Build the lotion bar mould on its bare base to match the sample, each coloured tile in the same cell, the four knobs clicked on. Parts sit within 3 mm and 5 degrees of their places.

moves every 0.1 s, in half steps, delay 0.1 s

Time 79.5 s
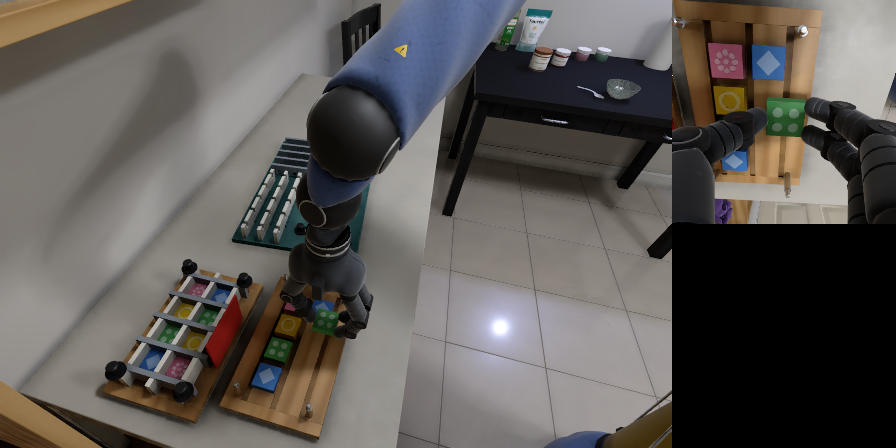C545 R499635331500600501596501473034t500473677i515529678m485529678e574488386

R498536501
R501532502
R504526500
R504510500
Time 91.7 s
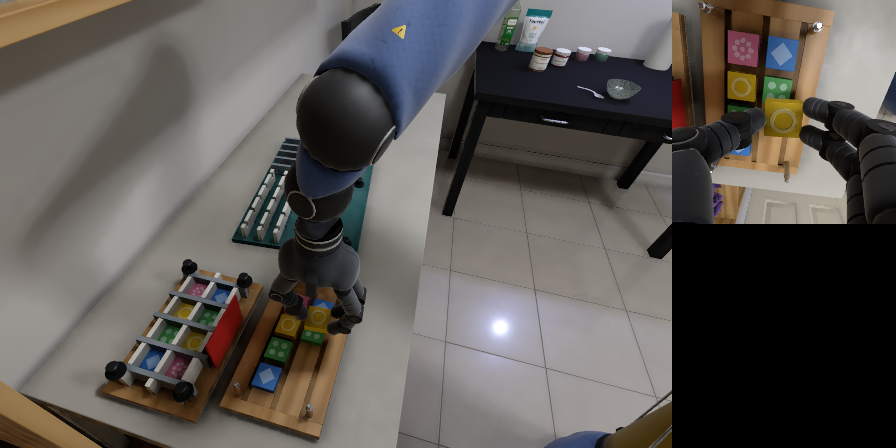C545 R496629327499600501598501479034t500471676i515527677m485527678e574484383

R500516458499510498500
R502528481500504500500
R502518495
R502502499498500501500
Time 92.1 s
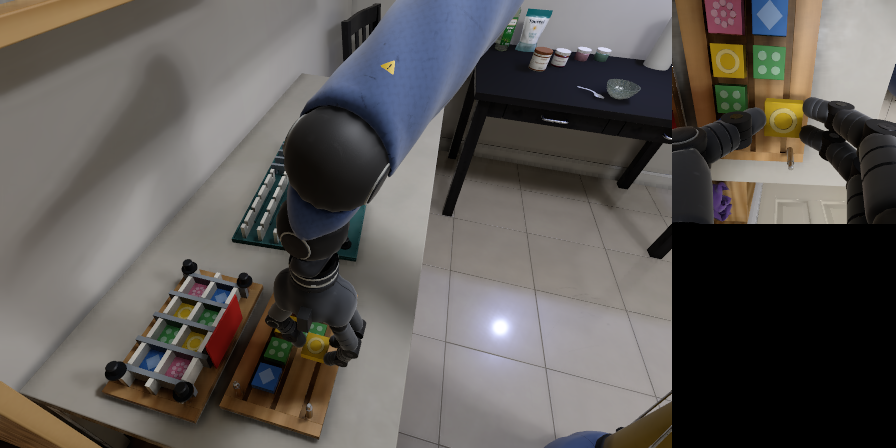C545 R496634319500600502596500472034t500471676i515527677m485527678e567491381

R504496500
hold
hold
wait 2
R504496503
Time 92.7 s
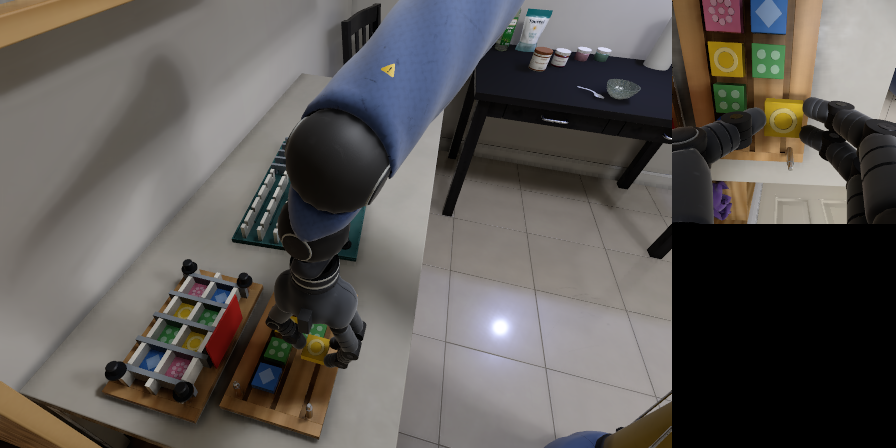C545 R496634319500600501596500472034t500471676i515527677m485527678e567491382

hold
hold
hold
R503512501
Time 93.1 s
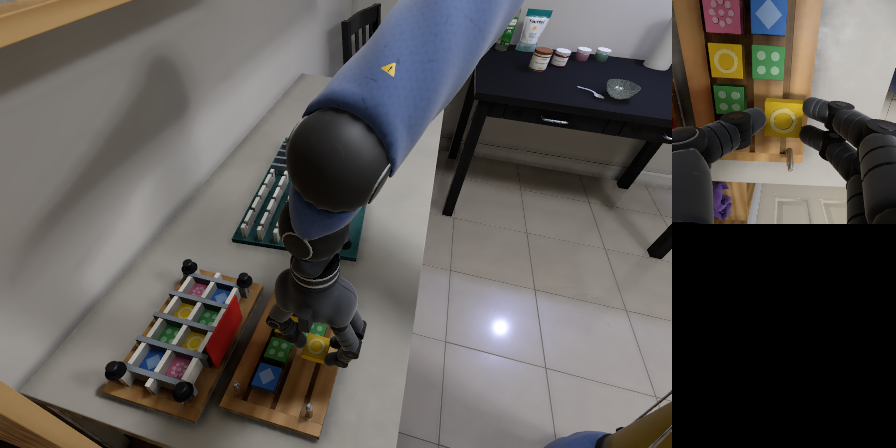C545 R496634320500600501596500472034t500471676i515527677m485527678e567491382

R501528502501500502500
R501536502
R503536501
R503532501
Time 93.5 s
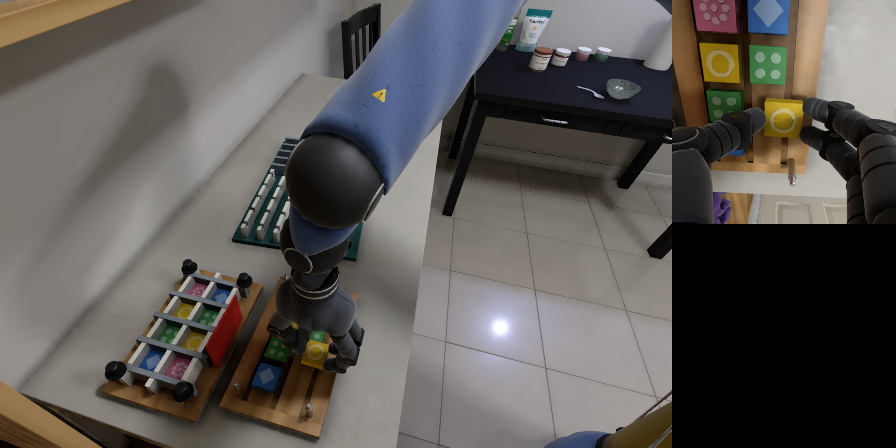C545 R496642320500600501596501472034t500471676i515527677m485527678e564495381

R503526501
R504512498
hold
R503496501
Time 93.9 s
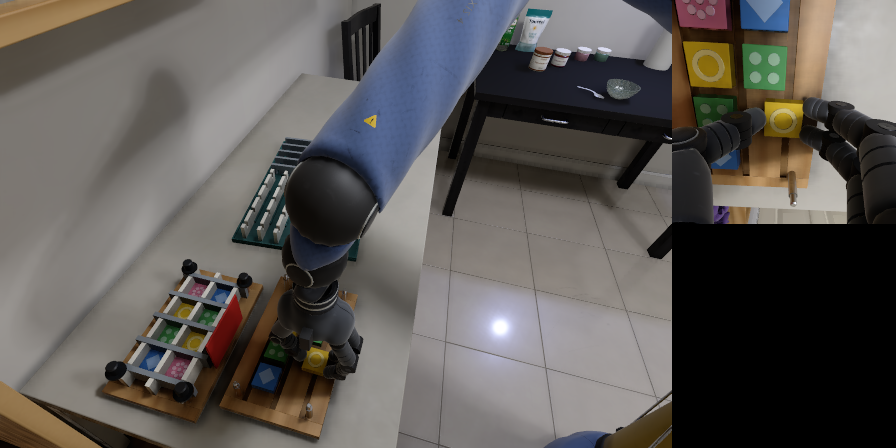C545 R496646320500600501596501472034t500471676i515527677m485527678e563497381

hold
hold
R503498501500498500500
Rt500506498i500495499m500494498
Rt500502500i500498500m500498500
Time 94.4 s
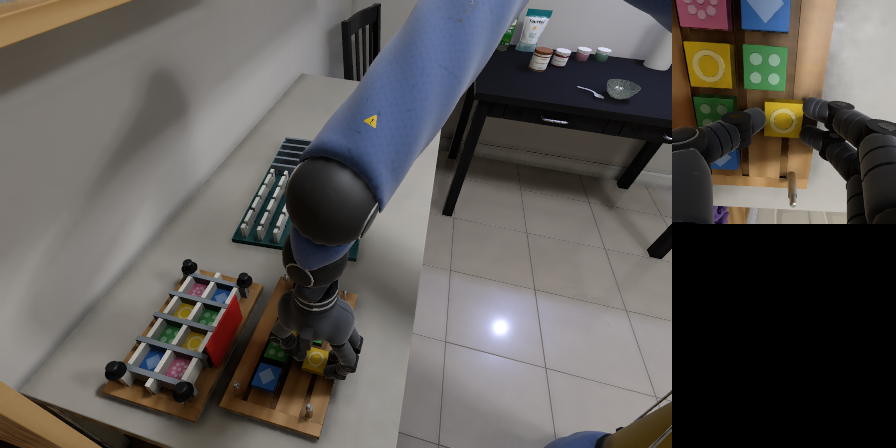C545 R496646320500600501596501473034t500471676i515527677m485527678e563497381

Rt500499500i500501500m500501500
Rt500498500i500502500m500502500
Rt500497500i500504500m500504500
hold
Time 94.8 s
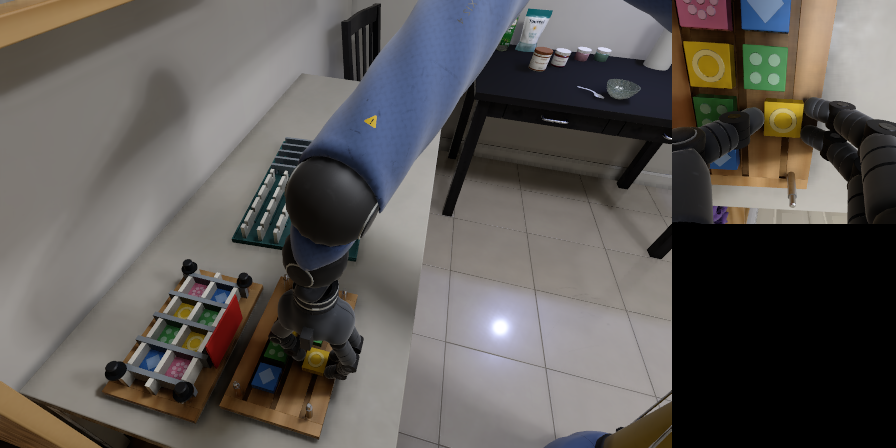C545 R496646320500600501596501473039t500468676i515529678m485529678e563497381

Ri500503500m500504500
Rt500499500i500502500
Rt500499500i500502500
Rt500499500
R504496500501498502500t500499500
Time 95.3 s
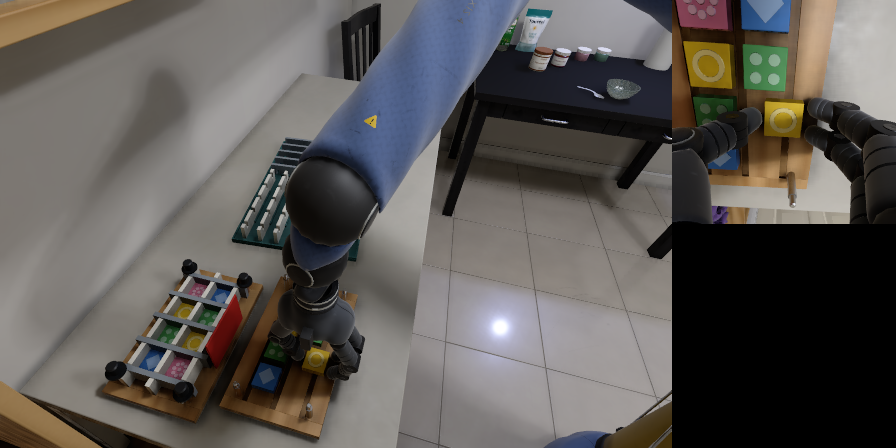C545 R496646320500600501596501473044t500466676i515532678m485533678e563497381

R506494499504498509500
R506490499507500519500
R506488499505500524500
R506490499505500524500
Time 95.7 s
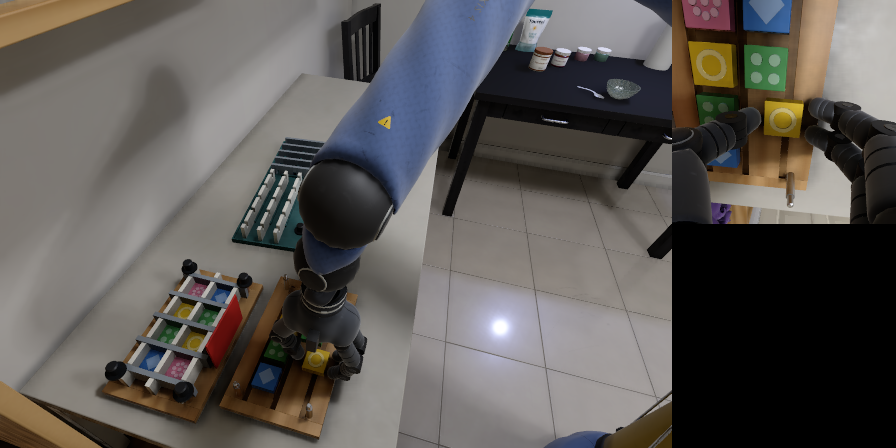C545 R496645320493600504596508474045t500466676i515533678m485533678e564495381

R502492499505500520500
R497494499503500512500
R493496503501500506500
R489496505
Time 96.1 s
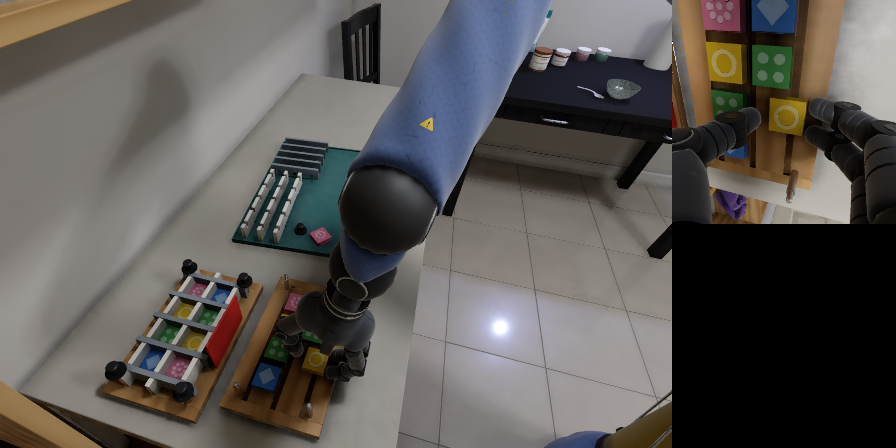C545 R496644320479597508594523475045t500466676i515533678m485533678e566493382

R488496503
R492496502
R495496503
R496496502
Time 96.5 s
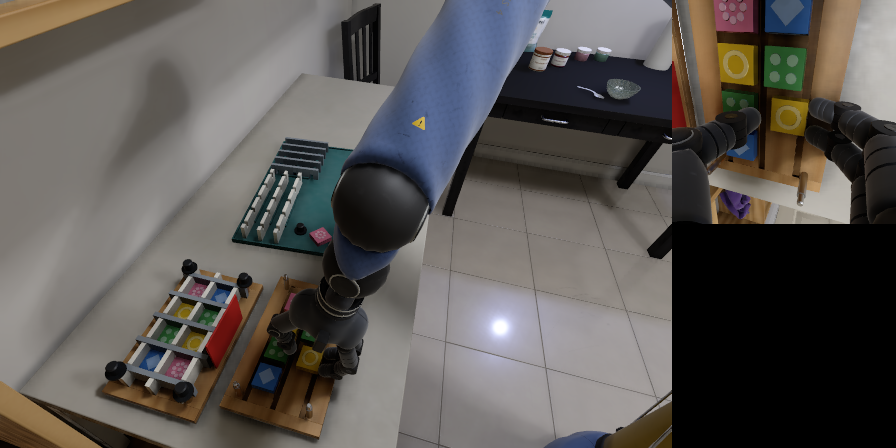C545 R493644321478597508594523475045t500466676i515533678m485533678e566493382

hold
hold
hold
R501496502
R496498502
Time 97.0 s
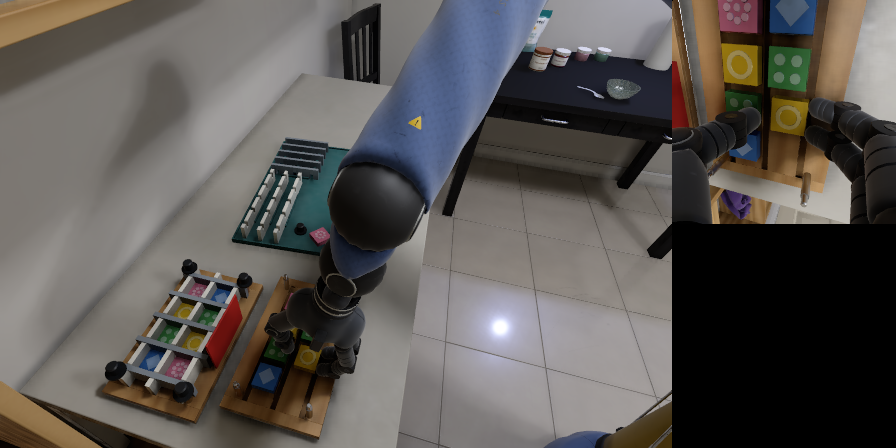C545 R492644321478597508594524475045t500466676i515533678m485533678e566493382

hold
R500496500
hold
R503496501
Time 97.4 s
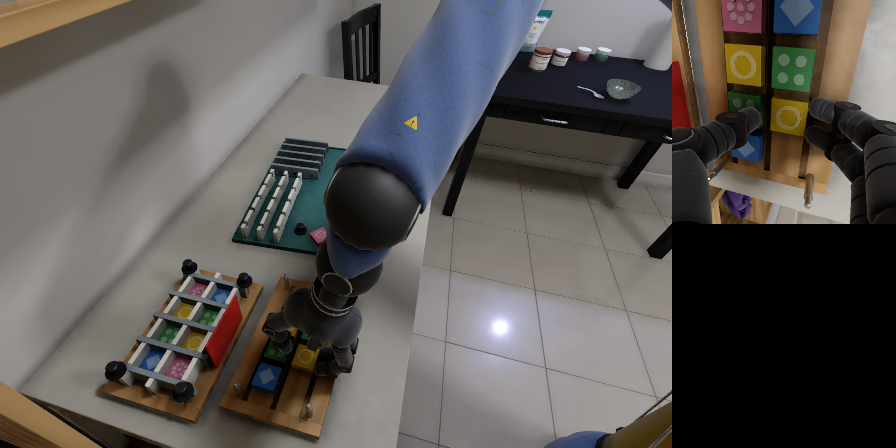C545 R491644321478597508594524475045t500466676i515533678m485533678e566494382

hold
hold
R504476503500498500500
R507454510500496500500t500499500i500501500m500501500
R510452526499492498500
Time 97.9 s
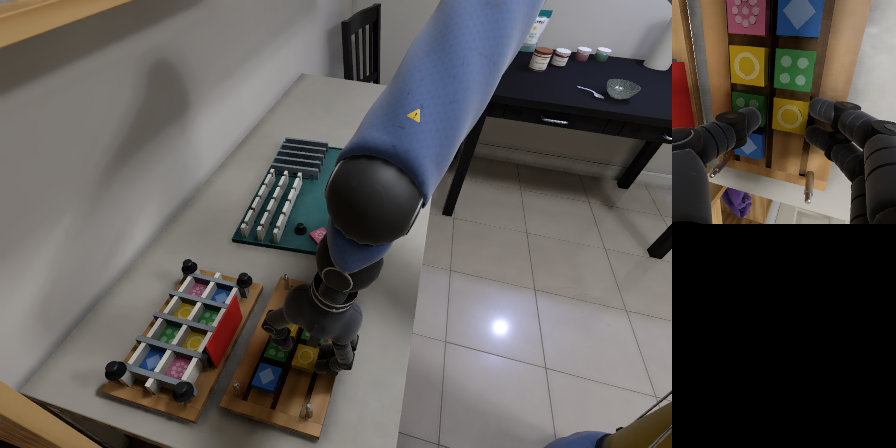C545 R492640322477597507594524476046t500465676i515533678m485533678e569490382

R509464547500486496500
R504480569499478494500
R503490585498472492500
R505494593497470490500
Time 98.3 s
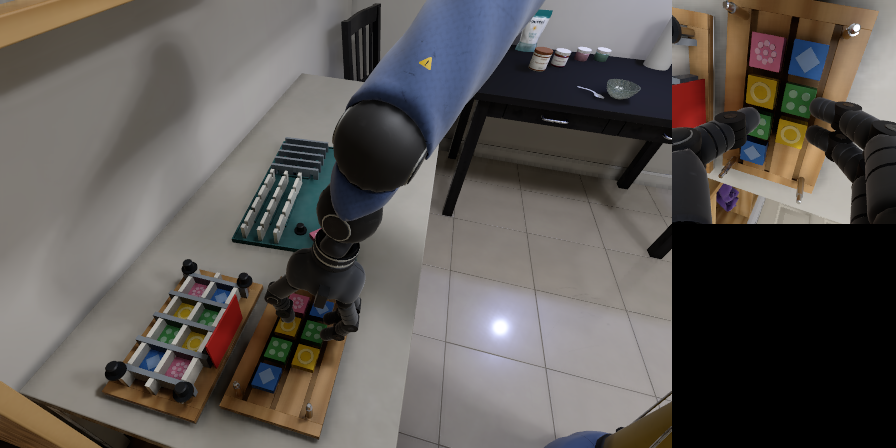C545 R493635334480598504597520489047t500465676i515534678m485534678e575483384

R505494593498470492500
R506494590499472494500
R506492590500472491500
R507494592500470491500
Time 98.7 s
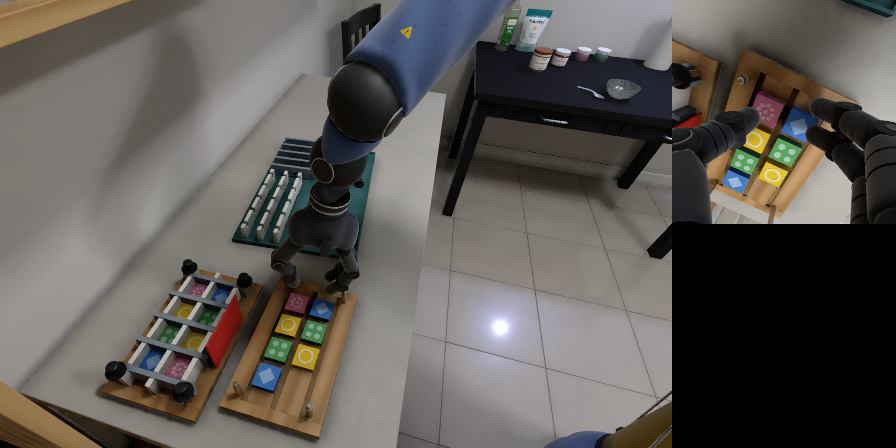C545 R494635354487599500599513511047t500465676i515534678m485534678e583477387

R504496591501470493500e503500501
R504494591501472493500
R506494590503472492500
R505494589504472494500
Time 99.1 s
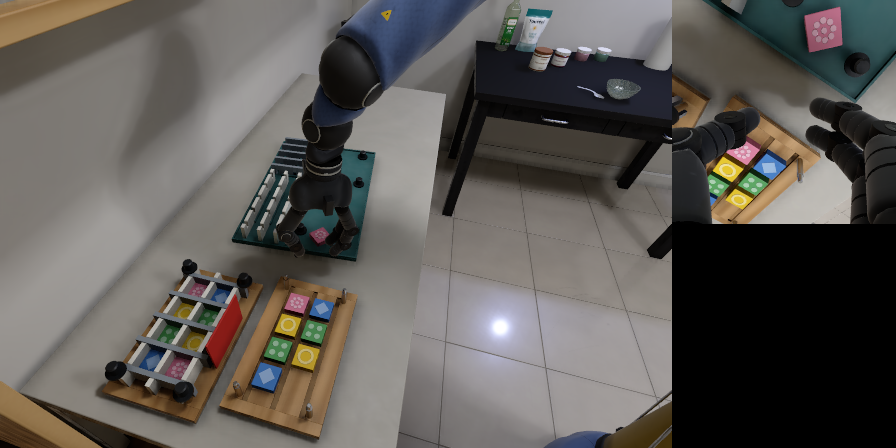C545 R495634375494600498594506533047t500465676i515534678m485534678e586474386

R503496585504472494500
R504502573504476494500
R504510554503482496500
R502522532504490498500
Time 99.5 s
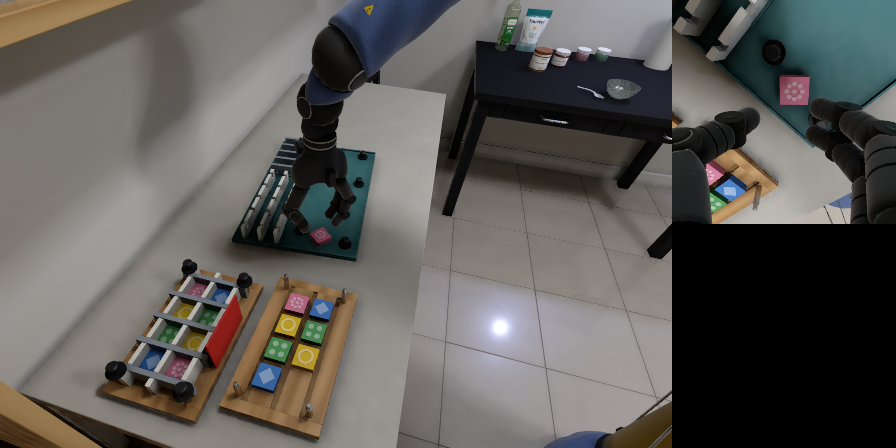C545 R495635393500600499585501553047t500465676i515534678m485534678e582473383

R504528513502496499500
R504518503
hold
hold
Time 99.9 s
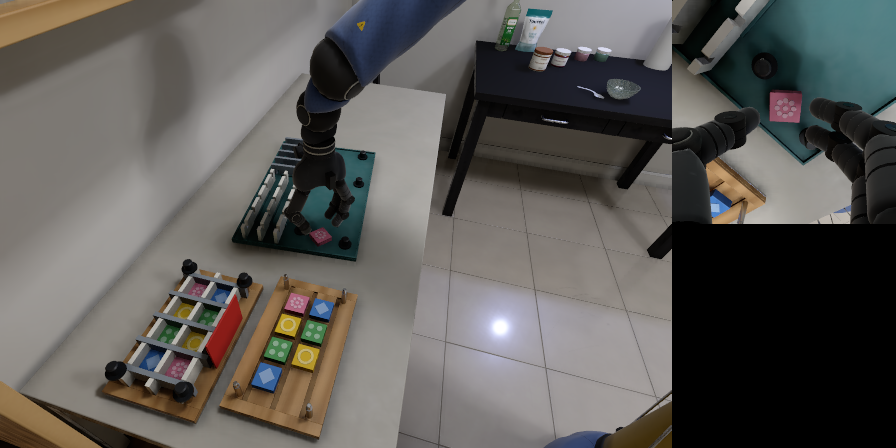C545 R495640395500600499584500554047t500465676i515534678m485534678e580476383

hold
R502498499
hold
R501498497
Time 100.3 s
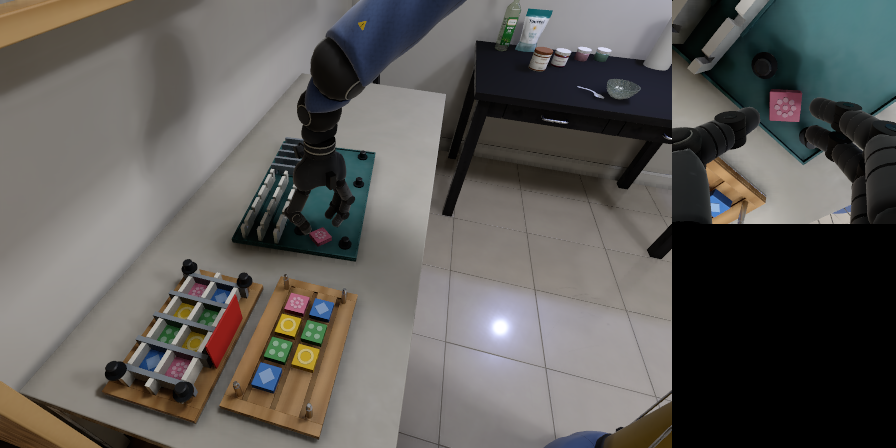C545 R496640395500600500584500554047t500465676i515534678m485534678e580476383

hold
hold
hold
R504516503
R505534502
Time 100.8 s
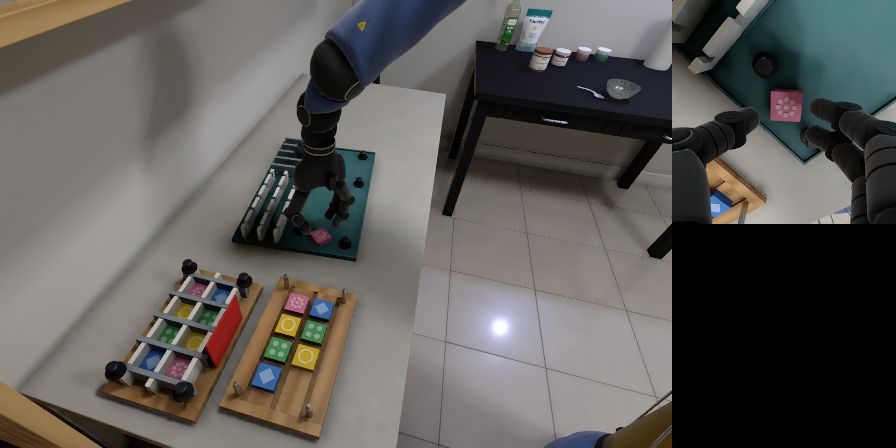C545 R495640395500600500584500554047t500465676i515534678m485534678e580477383

R504540500
R503532501503500501500
R502516499
hold
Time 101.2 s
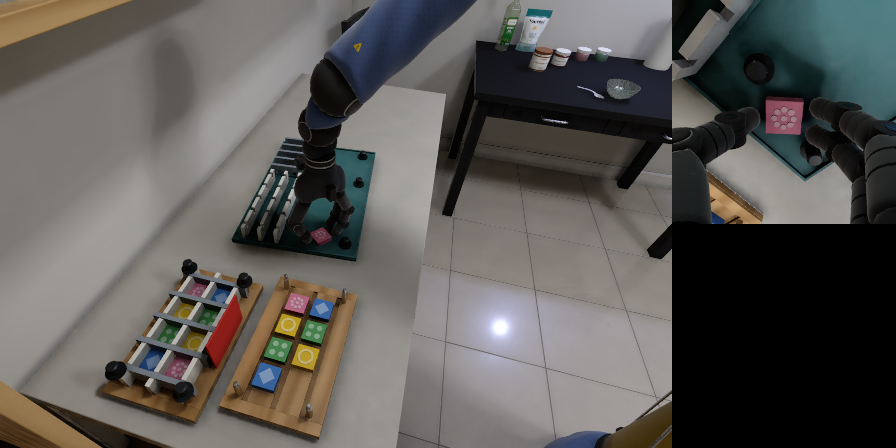C545 R496648396500600500584500554047t500465676i515534678m485534678e577481384

hold
Rt500504500i500496500m500496500
Ri500490500
Rt500504500i500496500m500495500
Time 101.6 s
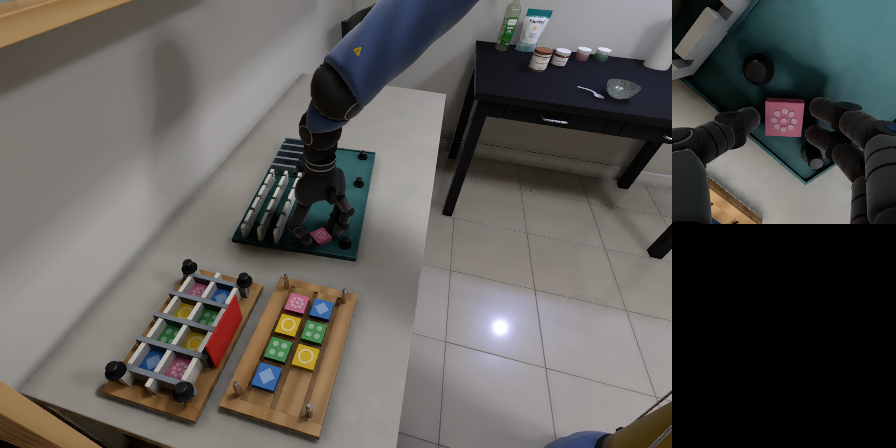C545 R496648395500600501584500554046t500465676i515534678m485533678e577481384

Rt500504500i500495500m500496500
Rt500504500i500497500m500496500
Rt500499500m500495500
Rt500503499i500498499m500498499
Rt500507498i500496499m500496499
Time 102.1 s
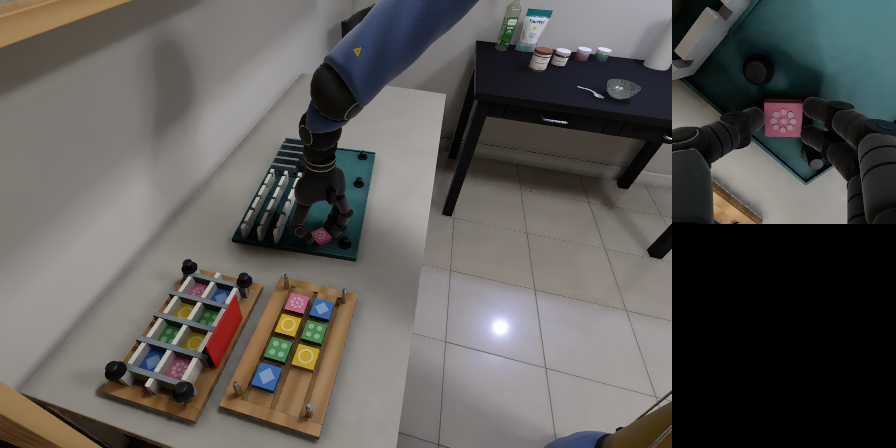C545 R496648395500600501584500554036t500469677i515527678m485528678e577481384

Rt500511497i500494498m500495498
hold
Rt500510497i500493498m500493498
hold
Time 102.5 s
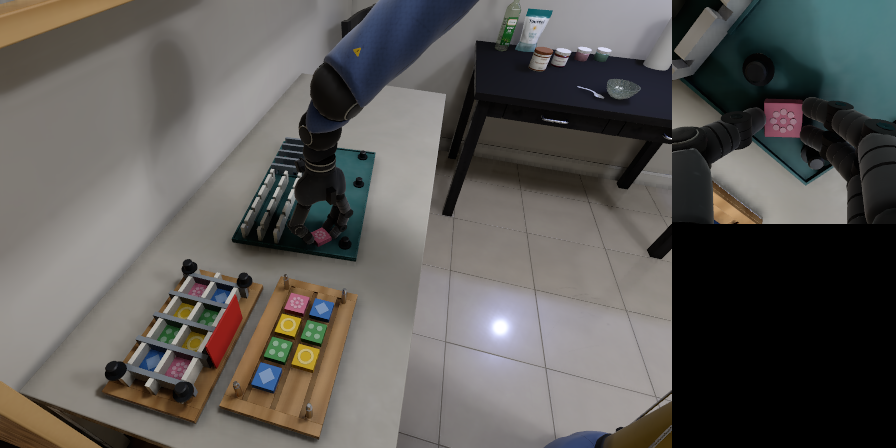C545 R496648395500600501584500554034t500471676i515527678m485528678e577481384

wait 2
R502476495500502500500
R503458483500504500500
R502458459500512500500
R500472436498518501500e502504504
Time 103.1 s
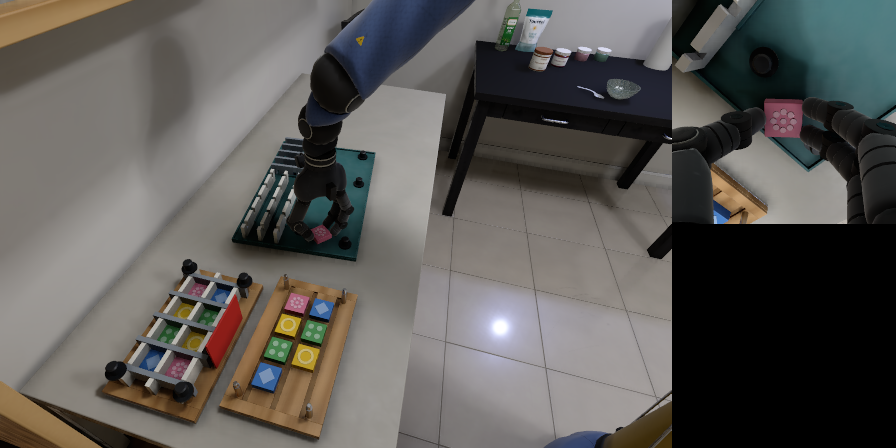C545 R496643393500600501586500552034t500471676i515527678m485528678e578478383

R500482416498524501500e495512504
R498484403499528498500e487514502
R497484397499528498500
R497484397500528500500
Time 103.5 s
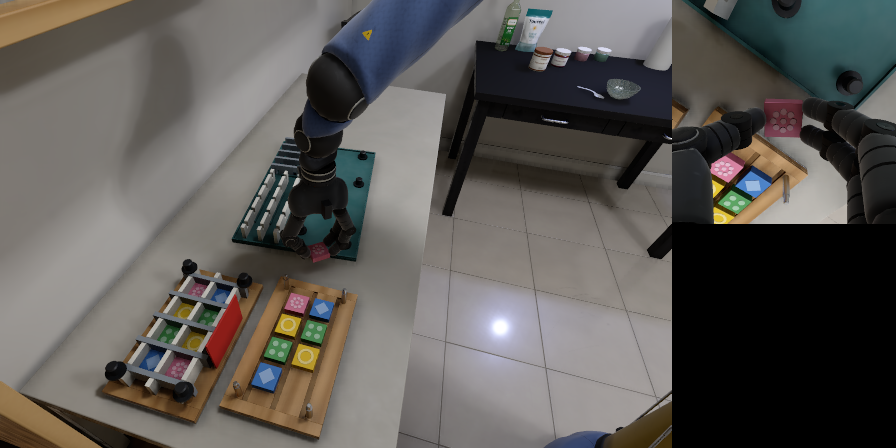C545 R495639373500600500594500534034t500471676i515527678m485528678e580477384

R499484401500528500500
R500484398499528498500
R499484401499526498500
R498486399498528501500
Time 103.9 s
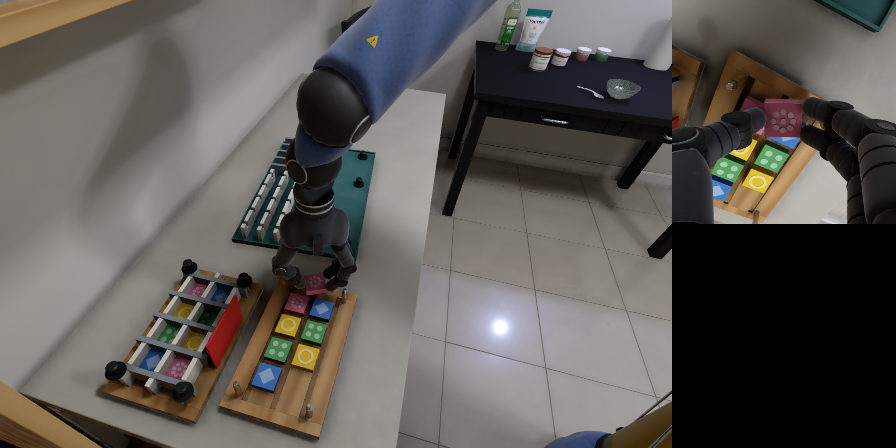C545 R494636348500600501599500511034t500471676i515527678m485528678e575480382

R500486398498528501500
R500484398500528500500
R500484398500528500500
R500484402500526500500
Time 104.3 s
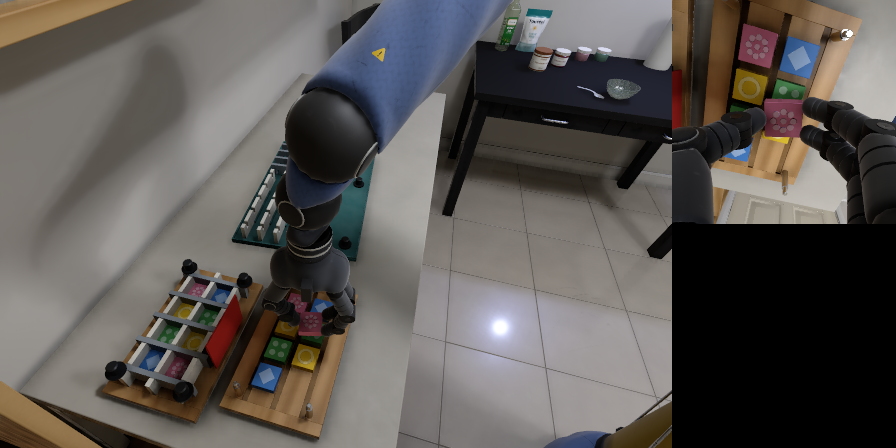C545 R493633325499600501599501489034t500471676i515527678m485528678e569486380

R500486411500524500500
R499490425498522501500
R503502450497514499500
R504512476499506498500
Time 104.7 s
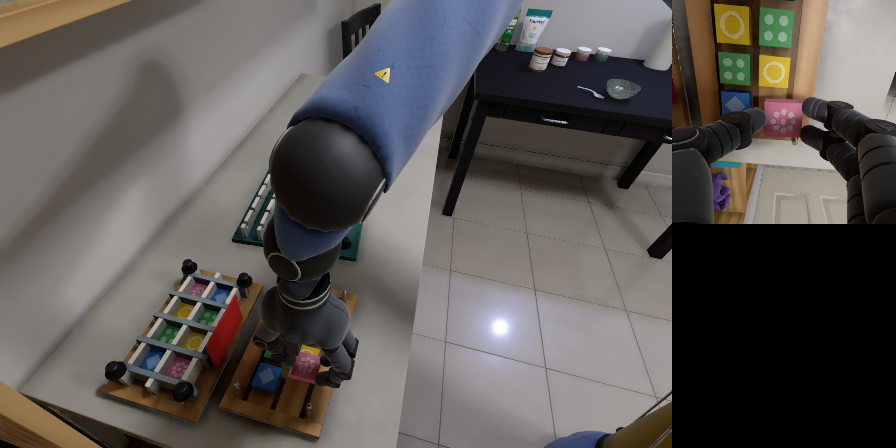C545 R493632310499600500596501474034t500471676i515527678m485528678e563492378

R503510492
R502502499
hold
hold
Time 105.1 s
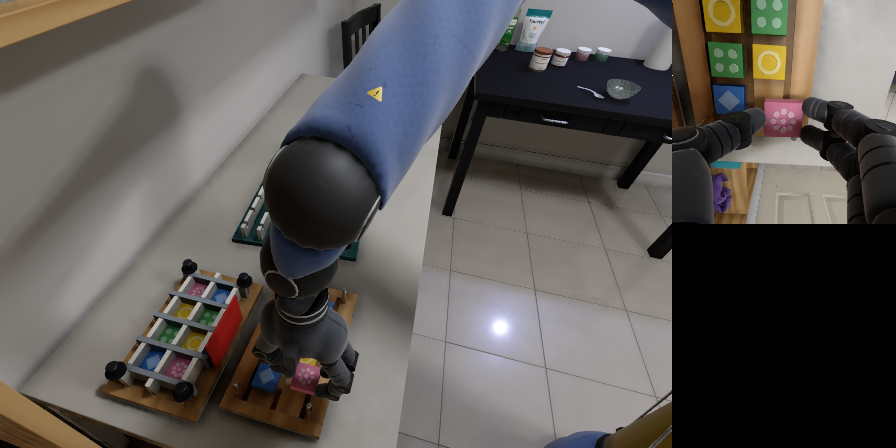C545 R493634308500600500596500472034t500471676i515527678m485528678e561495377

hold
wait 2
R504496503
hold
hold
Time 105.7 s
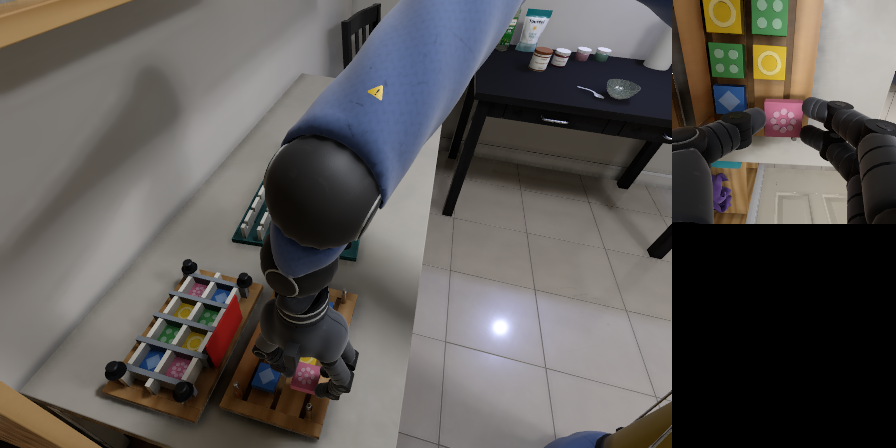C545 R493634308500600500596500472034t500471676i515527678m485528678e561495377

hold
R502512499502502499500
R502526499502504499500
R503534501502504499500
R503536501
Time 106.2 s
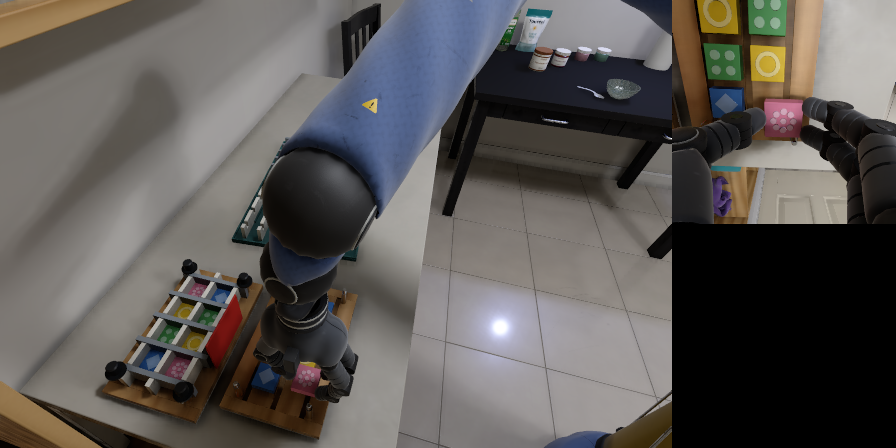C545 R493637308500600501596500471034t500471676i515527678m485528678e559498377

R504532500
R503526501501500502500
R503514501
R504502498
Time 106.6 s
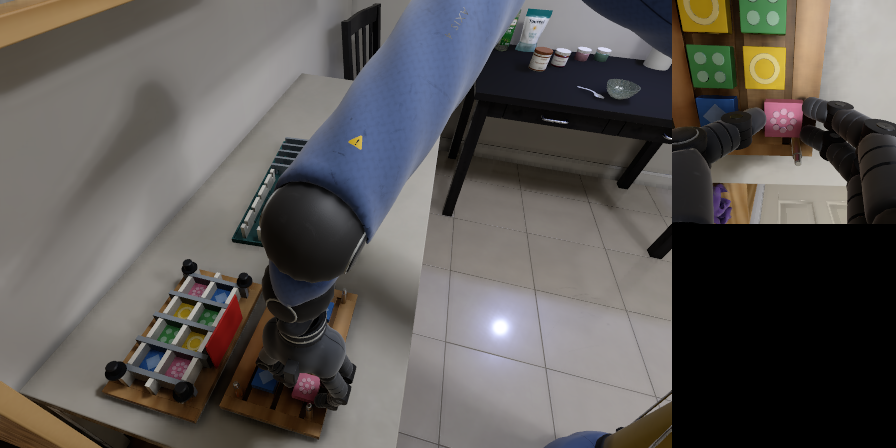C545 R493646308500600502595500470034t500471676i515527678m485528678e556503376

hold
hold
hold
R503498501502498499500t500507499i500494499m500495499
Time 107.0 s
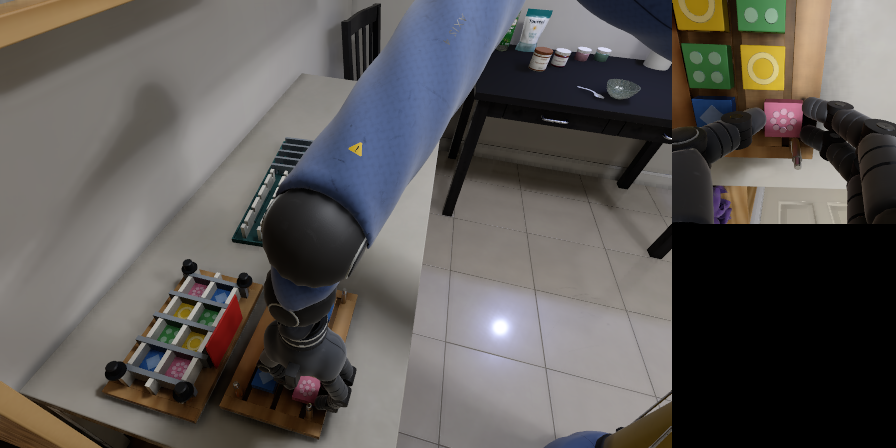C545 R493646308500600502595500470034t500471676i515527678m485528678e556503376

Rt500502500i500498500m500498500
R502496499500500500500t500499500i500501500m500501500
Rt500498500i500502500m500502500
Rt500497500i500503500m500503500
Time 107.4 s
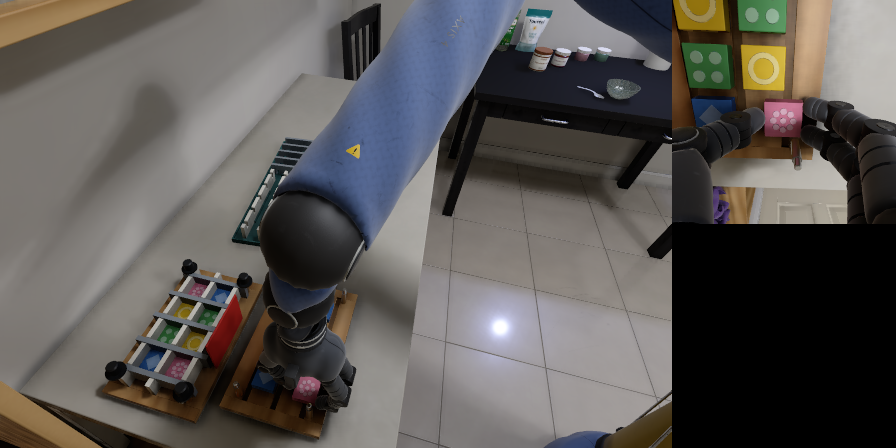C545 R493646308501600503596500471037t500469677i515528678m485529678e556503376

Rt500497500i500504500m500504500
Ri500504500
hold
Rt500499500i500502500
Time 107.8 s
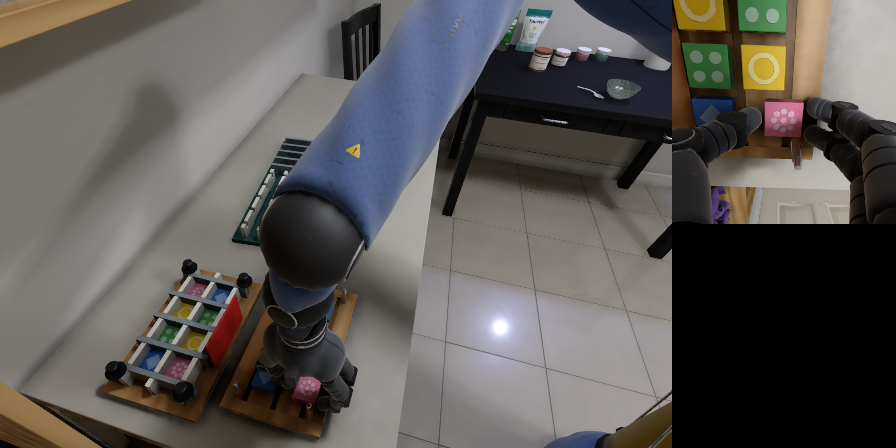C545 R493646308501600503596500471045t500466677i515533678m485533678e556503376

Rm500501500
hold
R504494500502500508500
R506490499504500518500
R508488498507500523500
R508488498508500525500
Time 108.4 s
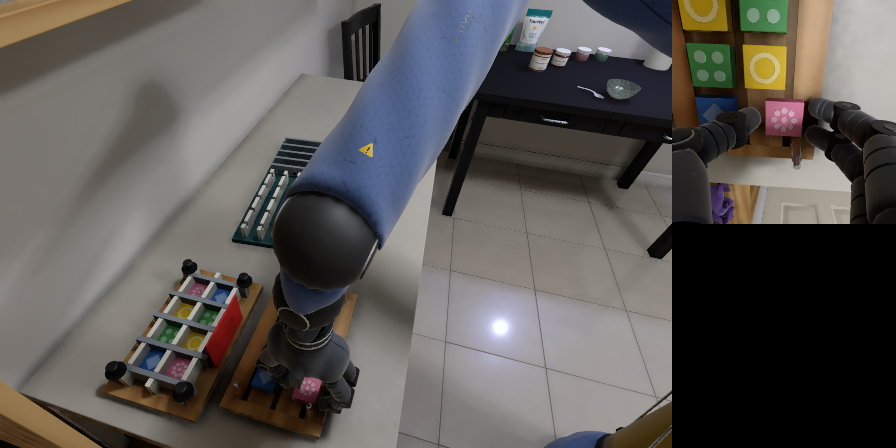C545 R493645308492600505595509471046t500465677i515533678m485533678e558500376

R502492499505500520500
R496494502503500512500
R493496503
R491498504501500502500
